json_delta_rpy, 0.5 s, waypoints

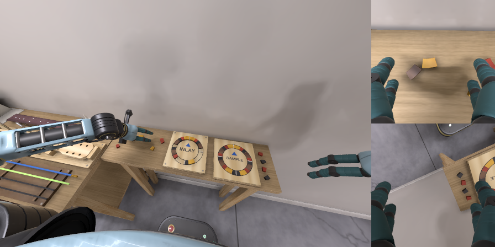R 294 -372 208, 0 0 -100, 42 91 0, 112, tips 19 -66 131, 19 66 131, -19 66 131, -19 -66 131. L 446 308 57, 50 0 -87, -1 -100 0, 109, tips 18 64 132, 19 -61 132, -19 -62 132, -19 62 132. Base. Camera 129 13 547, 66 12 -75, 17 -98 0

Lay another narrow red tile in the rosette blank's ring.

{"right": {"position": {"x": -0.1, "y": 0.0, "z": 0.0}, "rotation": {"roll": 0.0, "pitch": -0.1, "yaw": 0.0}, "thumb": {"thumb_x": 0.0, "thumb_y": 0.1, "thumb_z": 0.0}, "index": {"index_x": 0.0, "index_y": -0.1, "index_z": 0.0}, "middle": {"middle_x": 0.0, "middle_y": -0.1, "middle_z": 0.0}, "ring": {"ring_x": 0.0, "ring_y": 0.1, "ring_z": 0.0}}, "left": {"position": {"x": -5.9, "y": 17.1, "z": -5.0}, "rotation": {"roll": 0.4, "pitch": 3.4, "yaw": -8.0}, "grip": 0.81, "thumb": {"thumb_x": 0.9, "thumb_y": -11.5, "thumb_z": -1.5}, "index": {"index_x": 0.0, "index_y": 7.9, "index_z": -0.5}, "middle": {"middle_x": 0.0, "middle_y": 7.2, "middle_z": -0.6}, "ring": {"ring_x": 0.0, "ring_y": -7.4, "ring_z": -0.7}}, "base": {"forward": -0.1, "left": -0.1, "turn_left": 0.0}}
